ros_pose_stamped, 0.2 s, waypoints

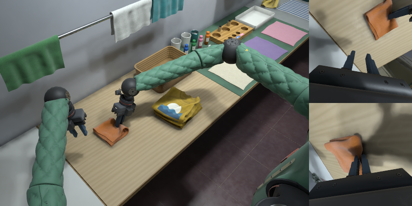R 847 136 22, 0 44 -90, 0 -90 -44, 9. L 831 343 151, -14 -16 -98, -66 -72 21, 33. Base. Camera 144 620 1027, 48 -51 -71, -71 -70 2
right_pose: {position: {x: 0.8467, y: 0.1363, z: 0.0216}, orientation: {x: -0.974, y: -0.002, z: -0.002, w: 0.225}}
right_gripper: {position: 0.0087}
left_pose: {position: {x: 0.8311, y: 0.3433, z: 0.1514}, orientation: {x: 0.926, y: -0.362, z: -0.036, w: 0.099}}
left_gripper: {position: 0.0326}
base: {forward: 0.0000, left: 0.0000, turn_left: 0.000}

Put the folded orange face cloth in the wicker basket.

right_pose: {position: {x: 0.8479, y: 0.1357, z: 0.0306}, orientation: {x: -0.973, y: -0.002, z: -0.001, w: 0.230}}
right_gripper: {position: 0.0056}
base: {forward: 0.0001, left: -0.0001, turn_left: 0.000}
